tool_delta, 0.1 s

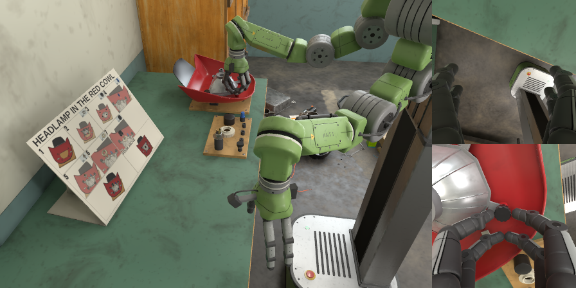R 68 671 1226, -1 100 0, 88 1 -48, 23, tips 18 -20 145, 18 19 145, -18 8 141, -18 -7 141. L 102 605 463, 0 100 0, -20 0 98, 126, tips 18 74 147, 18 -74 147, -18 -74 147, -18 74 147. Base. Camera 730, -1 61 79, 100 2 0

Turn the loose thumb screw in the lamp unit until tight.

R500502488500500488499t500501499i500500500m500500500r500500500 L500500500 B500500500
